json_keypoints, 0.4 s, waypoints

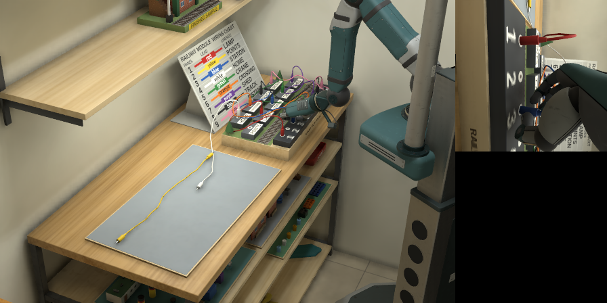R 509 143 897, 61 -29 -74, 50 86 7, 9, tips 17 30 106, 18 64 107, 6 43 74. Base. Camera -1200 1541 2102, 71 -47 -52, -55 -84 0
{"arm": {"points": [435.9, 178.1, 985.3, 501.3, 130.5, 895.5, 515.9, 155.4, 897.6], "thumb": [17.4, 29.7, 106.2], "index": [17.8, 63.8, 107.4], "middle": [6.3, 43.4, 73.7]}, "base": [0.0, 0.0, 0.000]}

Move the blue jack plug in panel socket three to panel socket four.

{"arm": {"points": [440.0, 175.9, 983.7, 505.2, 127.9, 893.9, 519.9, 152.7, 896.0], "thumb": [17.3, 30.3, 106.2], "index": [17.7, 63.5, 107.3], "middle": [5.5, 43.5, 74.0]}}
